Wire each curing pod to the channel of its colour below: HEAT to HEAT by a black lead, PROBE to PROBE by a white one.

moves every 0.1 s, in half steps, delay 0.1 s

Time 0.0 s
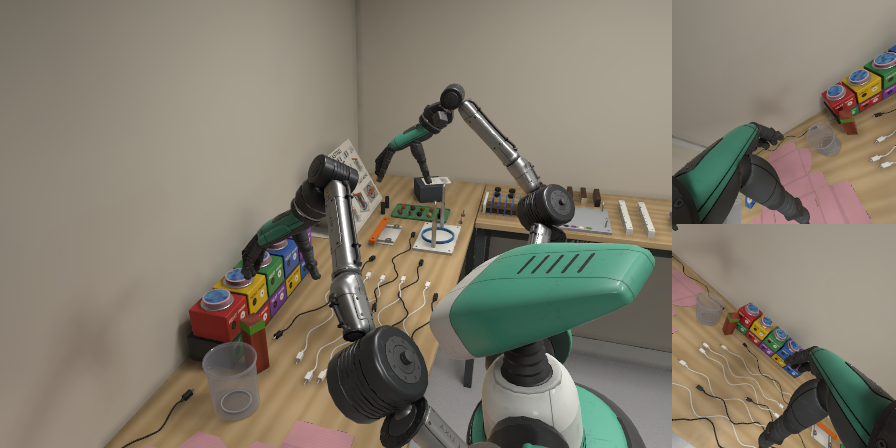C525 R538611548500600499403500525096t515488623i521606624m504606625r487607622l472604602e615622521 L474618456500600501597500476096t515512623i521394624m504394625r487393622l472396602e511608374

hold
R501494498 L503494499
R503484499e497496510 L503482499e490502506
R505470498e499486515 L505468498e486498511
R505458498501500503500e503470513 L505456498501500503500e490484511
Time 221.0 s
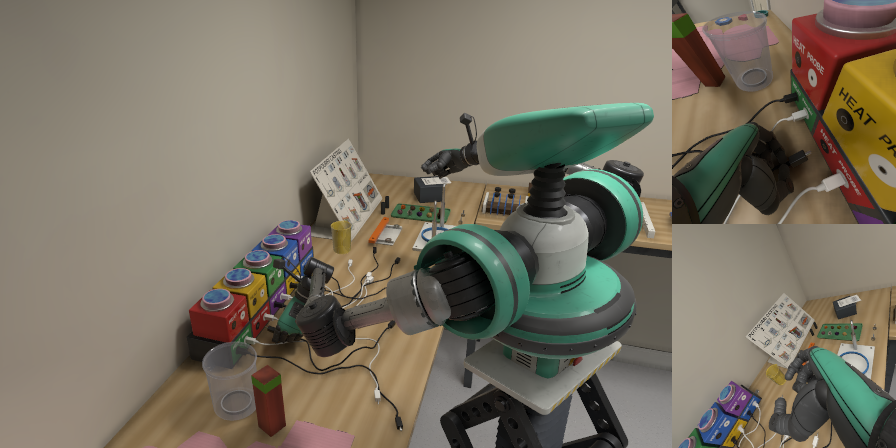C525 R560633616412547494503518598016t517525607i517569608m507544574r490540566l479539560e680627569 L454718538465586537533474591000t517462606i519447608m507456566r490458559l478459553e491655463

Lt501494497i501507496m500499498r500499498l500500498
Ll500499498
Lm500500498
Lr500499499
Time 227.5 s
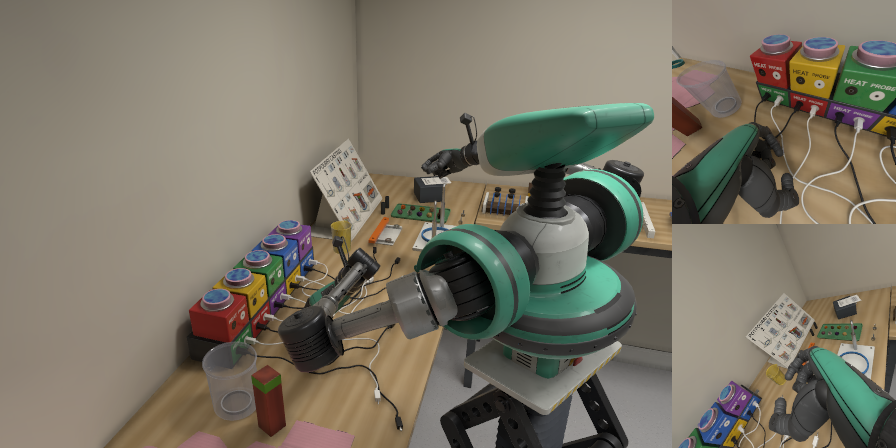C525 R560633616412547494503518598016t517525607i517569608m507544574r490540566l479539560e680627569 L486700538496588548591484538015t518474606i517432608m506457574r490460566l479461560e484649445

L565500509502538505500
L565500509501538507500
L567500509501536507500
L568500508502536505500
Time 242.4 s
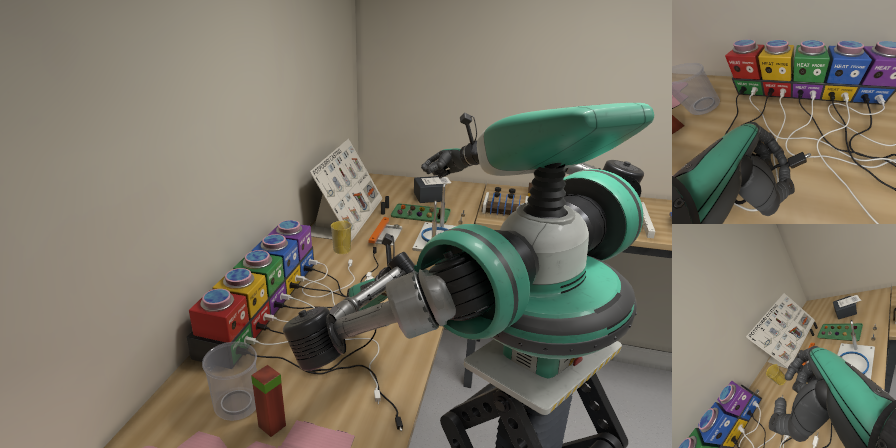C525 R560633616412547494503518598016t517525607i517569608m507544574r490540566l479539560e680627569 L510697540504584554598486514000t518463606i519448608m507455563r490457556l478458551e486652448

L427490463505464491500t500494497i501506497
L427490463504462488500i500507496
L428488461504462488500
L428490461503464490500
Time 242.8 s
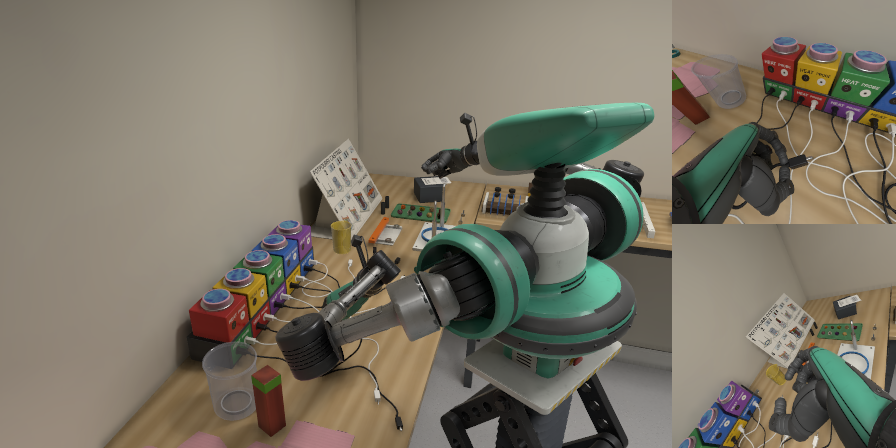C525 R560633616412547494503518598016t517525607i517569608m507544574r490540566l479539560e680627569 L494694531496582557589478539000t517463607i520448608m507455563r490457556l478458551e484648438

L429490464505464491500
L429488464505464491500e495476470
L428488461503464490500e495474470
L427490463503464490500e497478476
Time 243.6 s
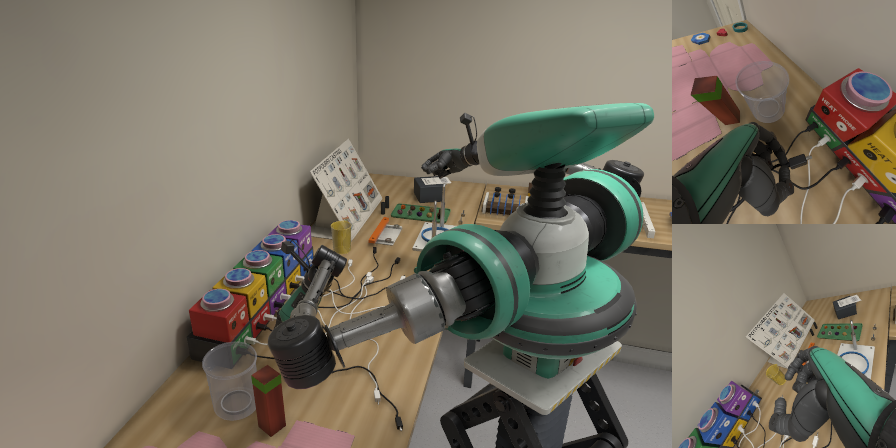C525 R560633616412547494503518598016t517525607i517569608m507544574r490540566l479539560e680627569 L462691515477581555552463577000t517463607i520448608m507455563r490457556l478458551e483640425

L432520492502470492500
L445526501503480495500t501492496
L463524506502490496500t501491495i501509494
L478518507t501489494i501510493
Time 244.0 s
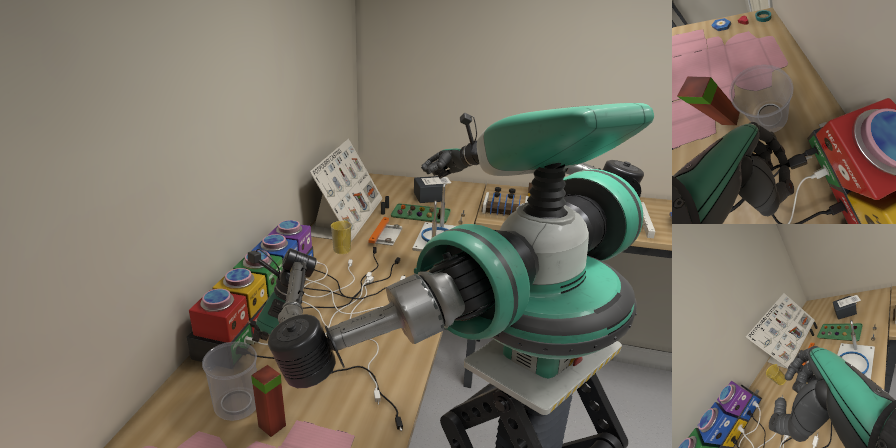C525 R560633616412547494503518598016t517525607i517569608m507544574r490540566l479539560e680627569 L447695512471581551532458585000t517463607i520448608m507455563r490457556l478458551e483642428

Lt501491495i501509494
L498502499t501493497i500507496
hold
hold
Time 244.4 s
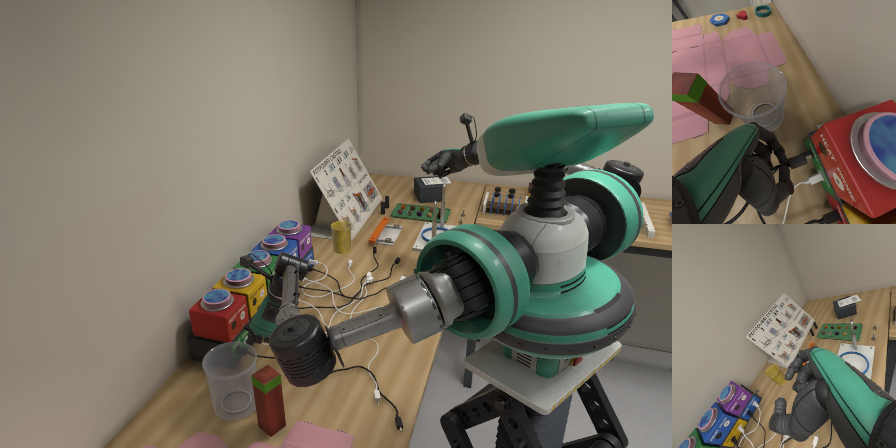C525 R560633616412547494503518598016t517525607i517569608m507544574r490540566l479539560e680627569 L444697513471581551531458585000t517463606i519448608m507455563r490457556l478458551e483643429

hold
hold
hold
L494498504501498503500
L487496504
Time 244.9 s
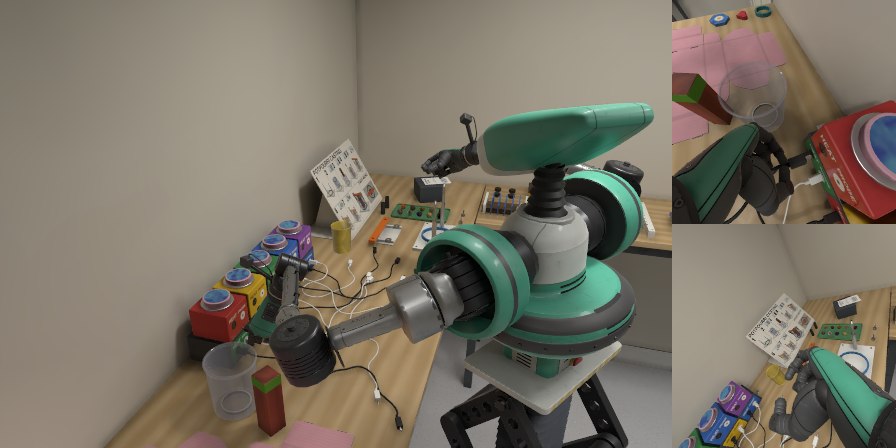C525 R560633616412547494503518598016t517525607i517569608m507544574r490540566l479539560e680627569 L444697513471581551531458585000t517463607i519448608m507455563r490457556l478458551e483643429

L484496505502496501500
L487496504
hold
hold
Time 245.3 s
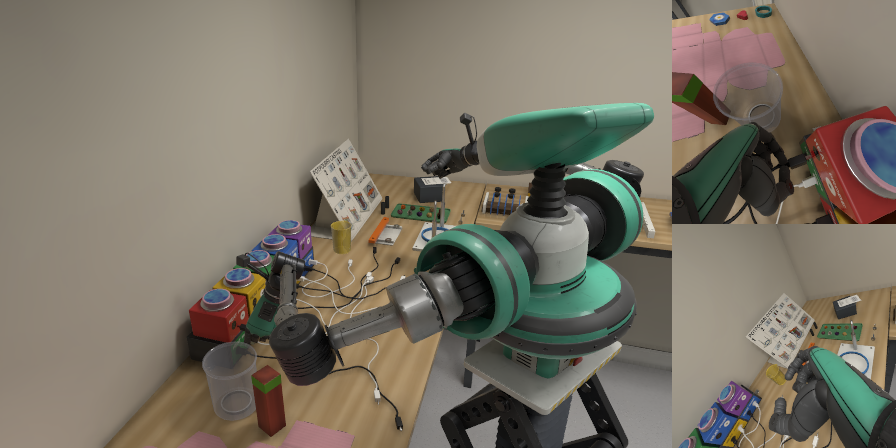C525 R560633616412547494503518598016t517525607i517569608m507544574r490540566l479539560e680627569 L441697514469580551529457586000t517463607i519448608m507455563r490457556l478458551e483643431

hold
L496500500
L490500502
L489500503
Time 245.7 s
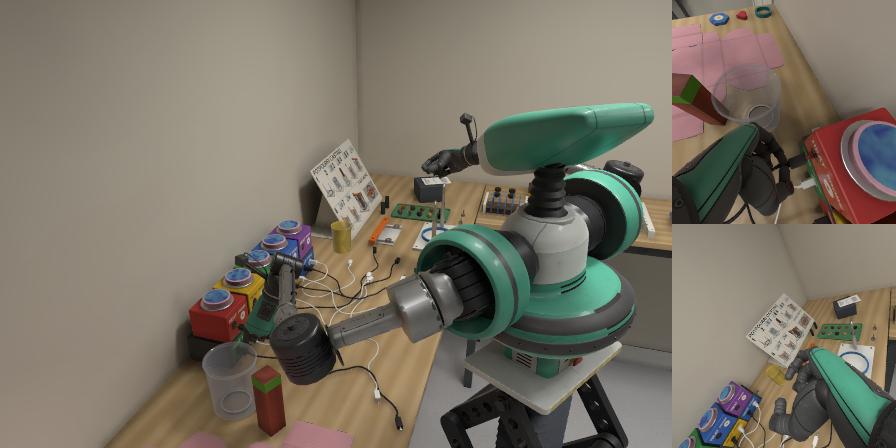C525 R560633616412547494503518598016t517525607i517569608m507544574r490540566l479539560e680627569 L440697514469580551529457586000t517463607i519448608m507455563r490457556l478458551e483643431

L491498504
L491496504
L491494504t502492496
Lt502491495i502509494
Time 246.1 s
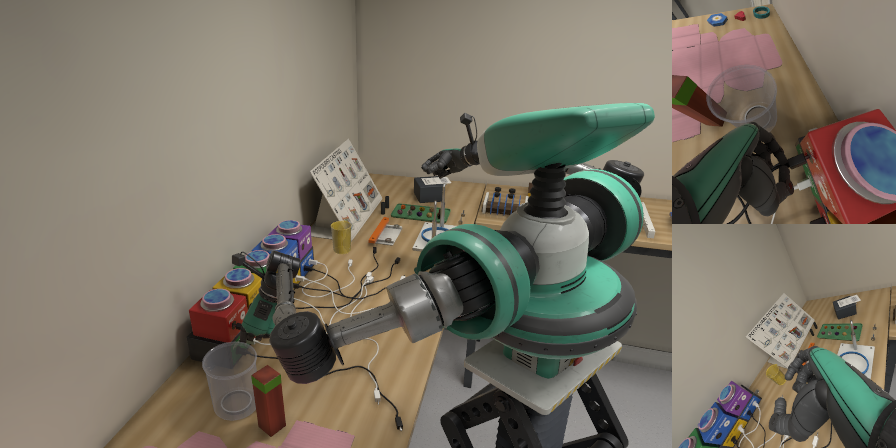C525 R560633616412547494503518598016t517525607i517569608m507544574r490540566l479539560e680627569 L439696515469580551529457586000t517463607i519448609m507455563r490457556l478458551e483643432

L492496503t502489494i502510493
L492498503t502488494i502511493
Lt502487493i503513492
Lt502486492i502514490
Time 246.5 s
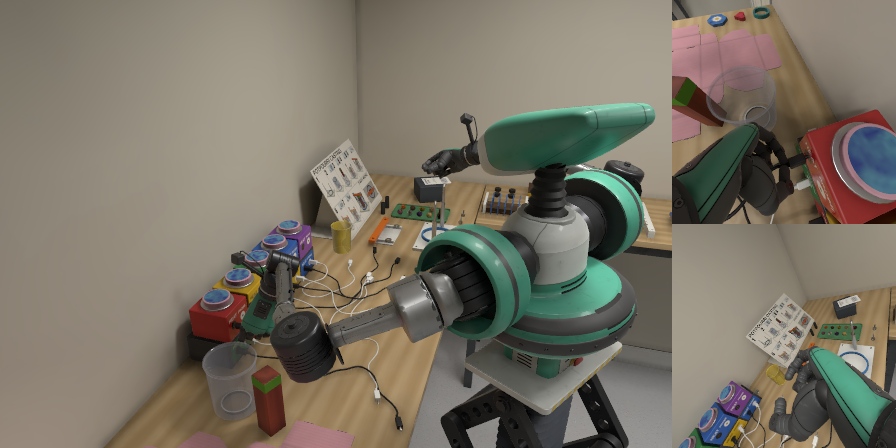C525 R560633616412547494503518598016t517525607i517569608m507544574r490540566l479539560e680627569 L439696515469580551529457586000t517463606i520447609m507455563r490457556l478458551e483643432

hold
hold
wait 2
L489498503
L485498503
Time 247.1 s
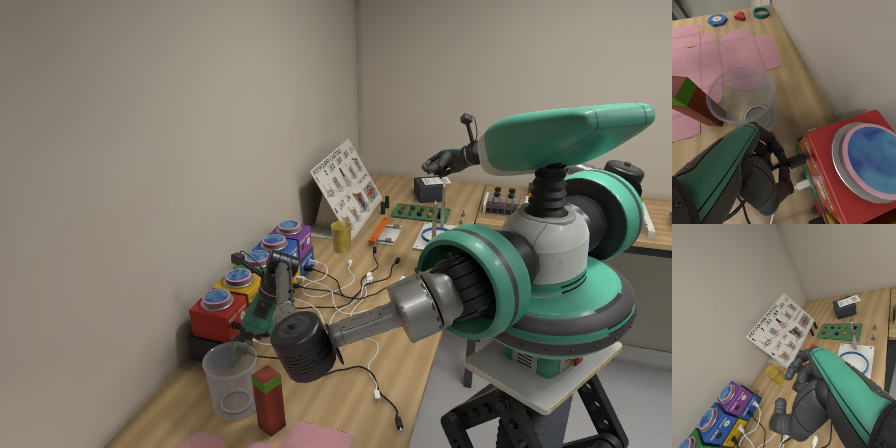C525 R560633616412546494503518598016t517525607i517569608m507544574r490540566l479539560e680627569 L438696515469580551529457586000t517463606i519447609m507455563r490457556l478458551e482643432

L481496506
L478496507
L480498508
L478496509
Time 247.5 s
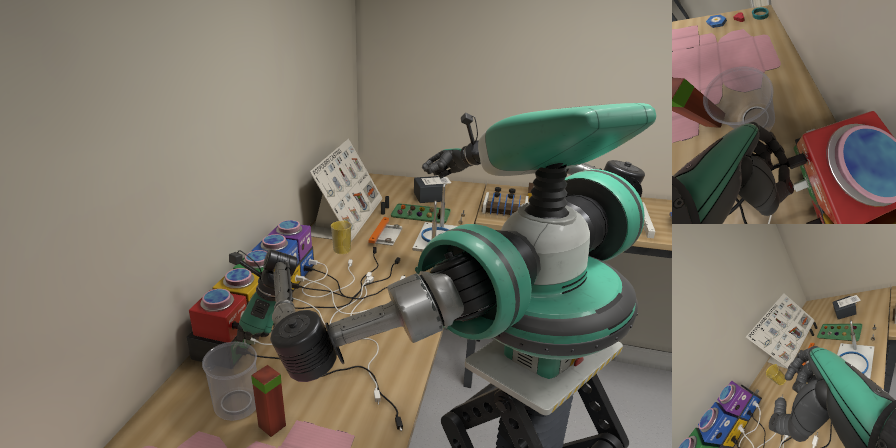C525 R560633616412546494503518598016t517525607i517569608m507544574r490540566l479539560e680627569 L437696515469581550529458586000t517463606i519447608m507455563r490457556l478458551e482644433

hold
hold
L478498509
hold
hold
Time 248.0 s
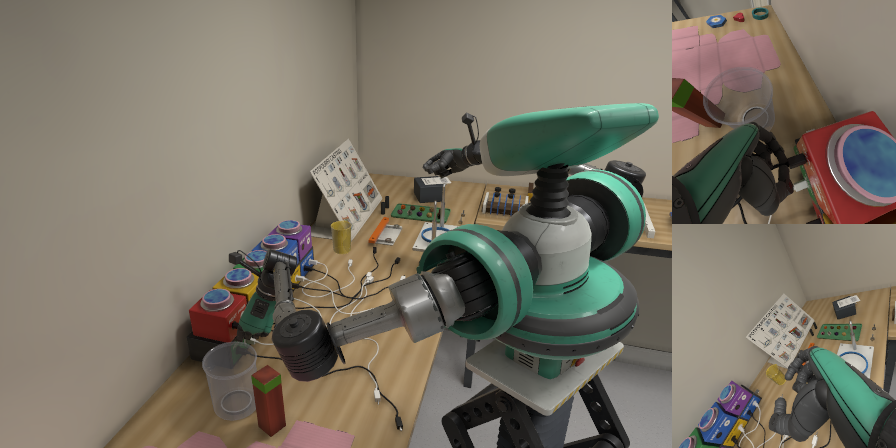C525 R561632616412546494502518598016t517525607i517569608m507544574r490540566l479539560e680627569 L437696515469581550529458586000t517462606i519447608m507455563r490457556l478458551e483644434

L493498501e497490496
L505500494i503514491
Lt502491495i502508494m500501502r500501502l500501501
L505498496t501496498i500502497m499501506r500501504l501502505
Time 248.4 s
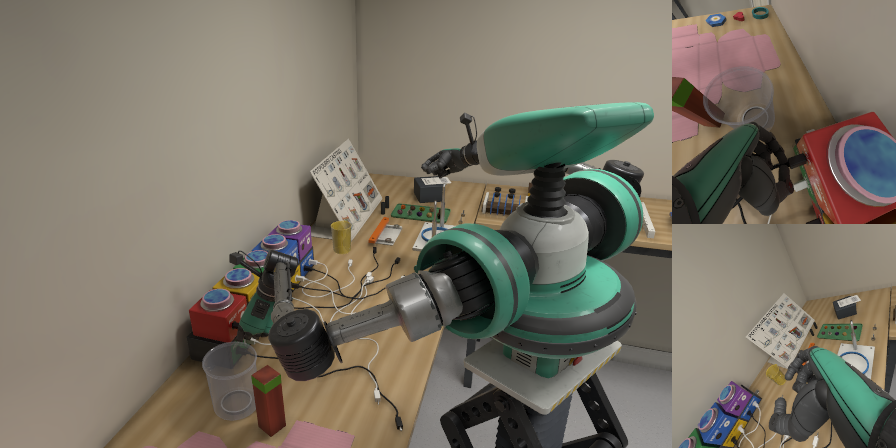C525 R559633616412547494503518598016t517525607i517569608m507544574r490540566l479539560e680627569 L437696515468580551529457585000t517463606i519447608m507455563r490457556l478458551e482642432

L504488493t500506501i498492499m499503509r500503507l501503506
L505474489499502502500t499509501i495488499m500501508r500502507l501502506
L514466485498512504500t499511500i496487499m500500506r500501505l500501504
L518460482500522509500t500505500i498494500r500500502
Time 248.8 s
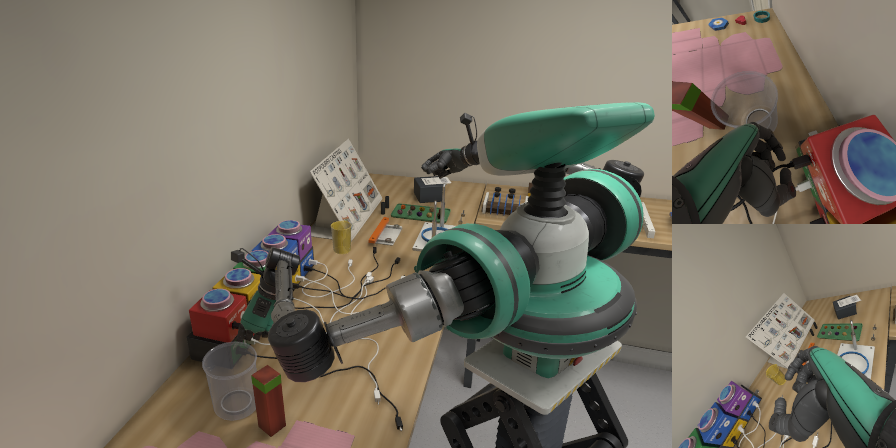C525 R560633616412547494503518598016t517525607i517569608m507544574r490540566l479539560e680627569 L439693513469580551531458585006t518469607i519438608m506457572r490460564l479461557e482642431

L523458485500528513500r500500502l500500502
L527458491498532513500t500502500i500498500
L528462498498534513500
L529464506499536515500
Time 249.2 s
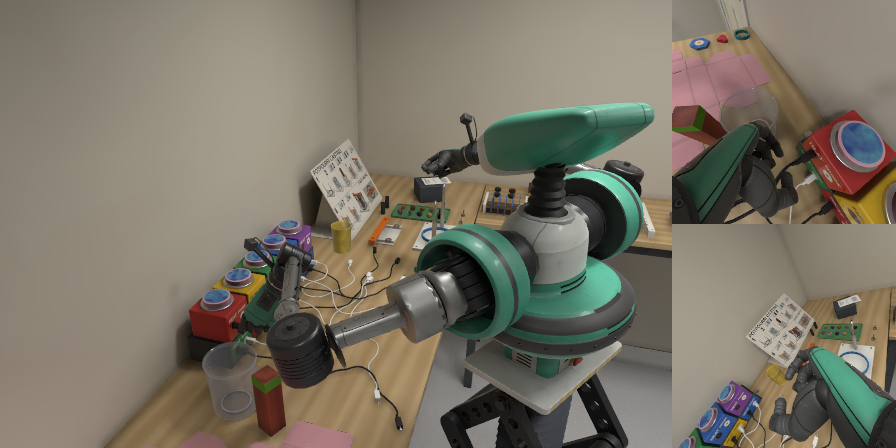C525 R560633616412547494503518598016t517525607i517569608m507544574r490540566l479539560e680627569 L444684511473578556552463577013t517473606i517433607m506457574r490460566l478461560e483637422

L532468512499536515500
L533470515499536515500
L533472519498534513500
L534474522498534513500
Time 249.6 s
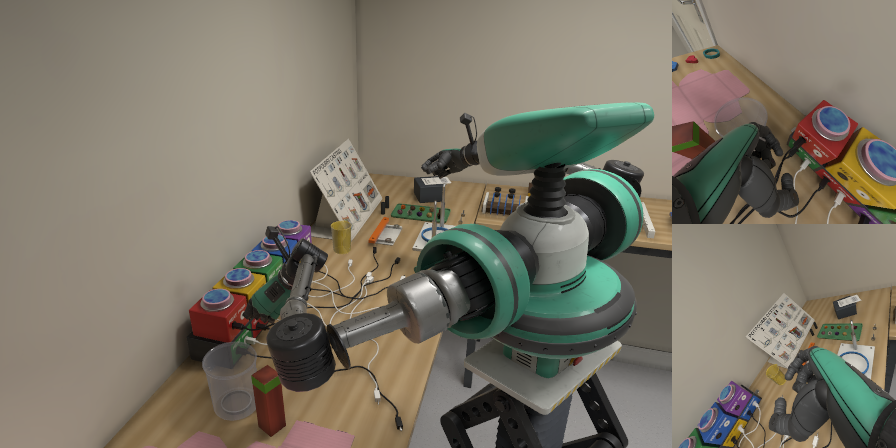C525 R560633616412547494503518598016t517525607i517569608m507544574r490540566l479539560e680627569 L451677514480576561574471560015t517474606i517431607m506457574r490460566l478461560e484633416

L532476525499536515500
L532478525499534515500
L533478528499528511500
L533480528500522509500
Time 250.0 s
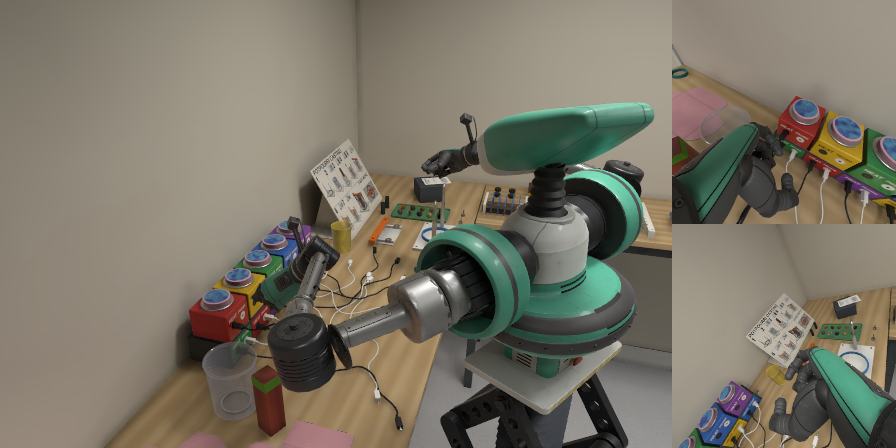C525 R560633616412547494503518598016t517525607i517569608m507544574r490540566l479539560e680627569 L459672519488576564590480540015t517474606i517431607m506457574r490460566l478461560e484631414

L527484523500514504500
L519488516
L509492509
hold
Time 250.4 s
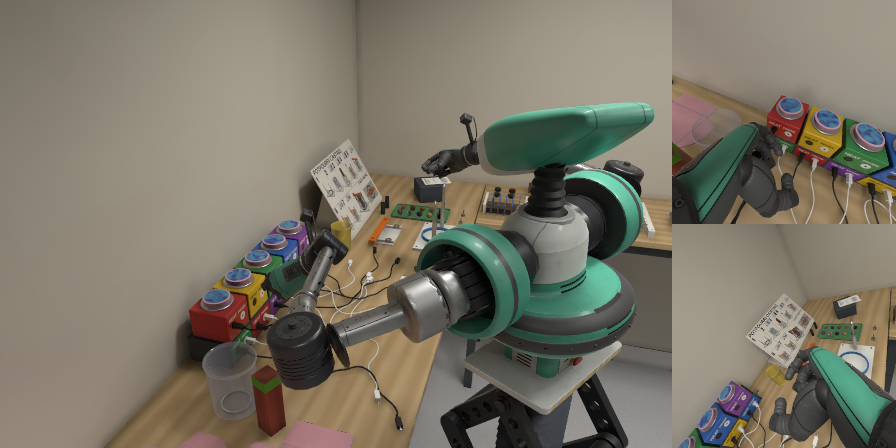C525 R560633616412547494503518598016t517525607i517569608m507544574r490540566l479539560e680627569 L464669524492576565593483532015t517474606i517431607m506457574r490460566l478461560e483632416

L501500498
hold
hold
B502496501
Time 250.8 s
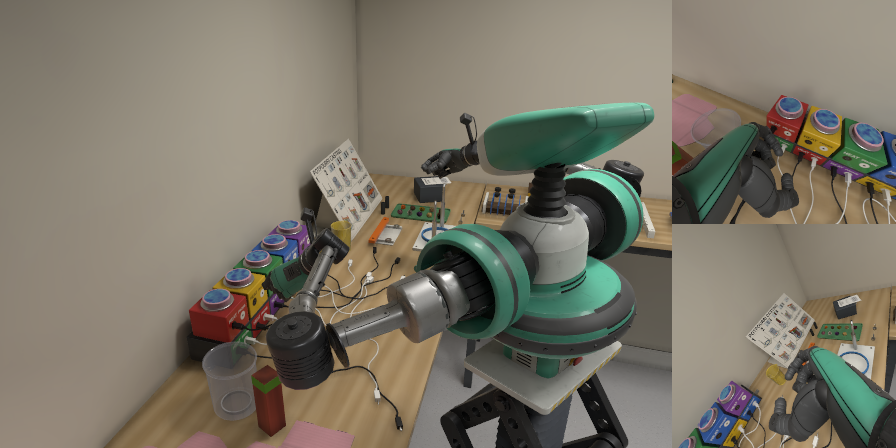C525 R560633616412547494503518598016t517525607i517569608m507544574r490540566l479539560e680627569 L464669524492576565593483532015t517474606i517431607m506457574r490460566l478461560e483633417

B504489504
B507481508
B511473510
B514465512
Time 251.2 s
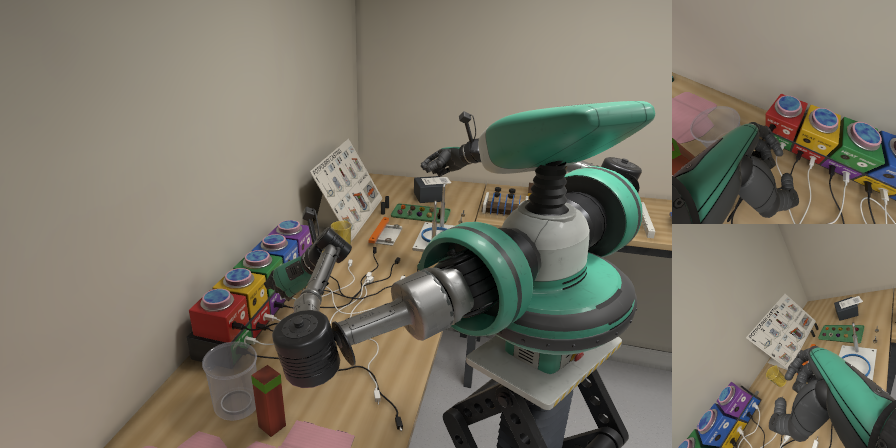C525 R560632620412547493501518598016t517525607i517569608m507544574r490540566l479539560e681627574 L466669526491576565592482534015t517474606i517431607m506457574r490460566l478461560e486633419

B517458515
L502500505 B519453518
B521448520
B523444521
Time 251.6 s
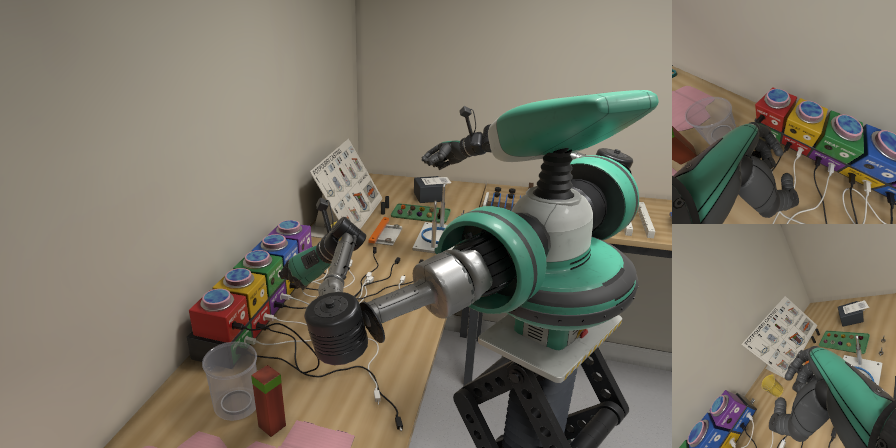C525 R563633636412547488496518598016t517525607i517569608m507544574r490540566l479539560e686627594 L473669538488576564591483538015t517474606i517431607m506457574r490460566l478461560e498633431

B525440523
B526437524
B527435524
B527434524
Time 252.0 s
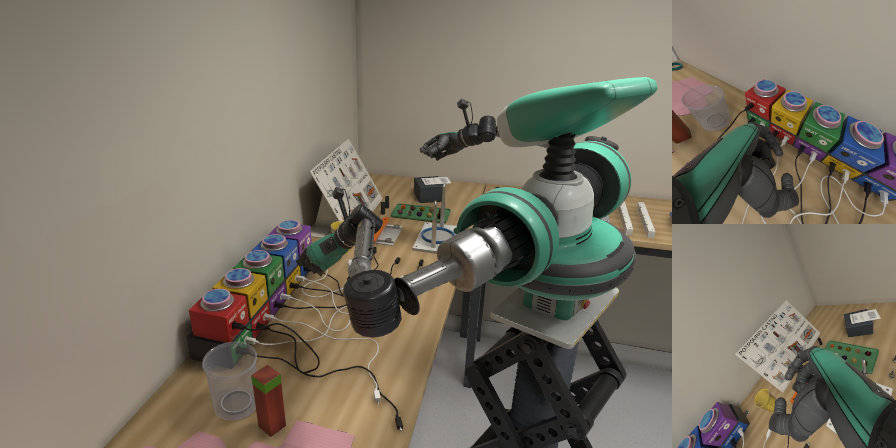C525 R565633659413547482490518598016t517525607i517569608m507544574r490540566l479539560e690627624 L483669555483576563588483544015t517474606i517431607m506457574r490460566l478461560e514633449

B527435524
B527436524
B526439523
B524442522
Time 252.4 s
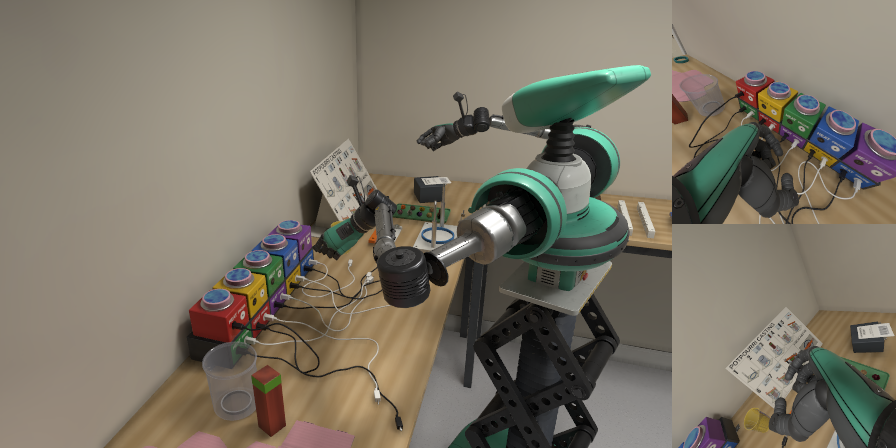C525 R566633683415546476482518597016t517525607i517569608m507544574r490540566l479539560e693627657 L491669573479576562585483551015t517474606i517431607m506457574r490460566l478461560e530633470

B522445521
B520450519
B518456517
B515463514
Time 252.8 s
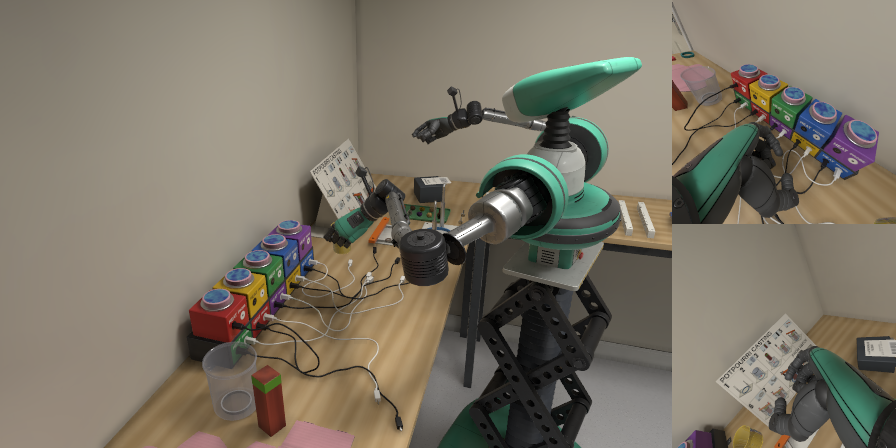C525 R565633703416546471477518595016t517525607i517569608m507544574r490540566l479539560e694627685 L497669589475576560581483556015t517474606i517431607m506457574r490460566l478461560e543633488

B512469511
B509477508
B506484506
B503492503
